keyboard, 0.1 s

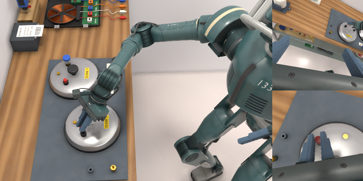R -194 1016 616, -49 79 -36, -58 1 82, 13. L 254 689 313, -74 67 3, -12 -17 98, 110. Base. Camera 1123, 0 80 61, 100 0 0

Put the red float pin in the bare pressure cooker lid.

R> f3 w1 x13
